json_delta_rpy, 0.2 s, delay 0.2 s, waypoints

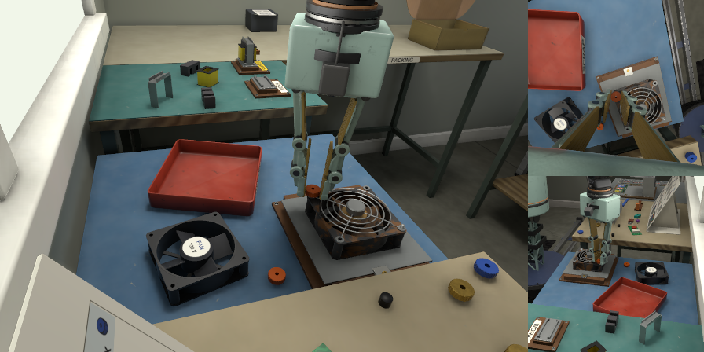R 680 646 91, 1 -1 -100, -42 -91 0, 24. Camera 266 866 413, 78 -25 -57, -27 -96 6

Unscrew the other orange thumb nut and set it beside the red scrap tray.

{"arm": {"position": {"x": 0.4, "y": -0.1, "z": 1.1}, "rotation": {"roll": 0.0, "pitch": 0.2, "yaw": 38.0}, "grip": 0.11}}
